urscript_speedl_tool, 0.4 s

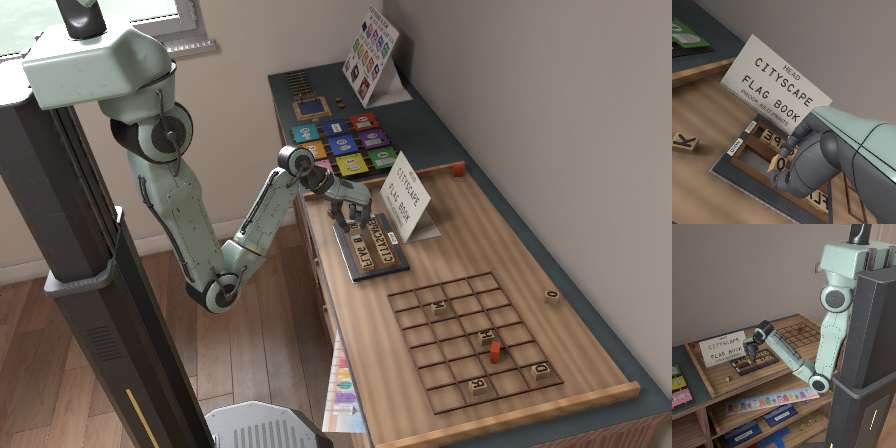R -54 895 1226, 0 100 0, 98 0 19, 12, tips 19 33 149, 21 75 150, 8 54 76, -13 52 67. Base. Camera 1802, -7 58 81, 99 12 0

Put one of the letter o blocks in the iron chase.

speedl(in_tool([0.000, 0.000, 0.026, 0.00, 0.00, 0.09]), a=5)
rq_move(255)
set_thumb([0.000, 0.000, 0.000])
set_index([0.000, 0.000, 0.000])
set_middle([0.000, 0.000, 0.000])
set_ring([0.000, 0.000, 0.000])
set_base([0.000, 0.000, 0.000])
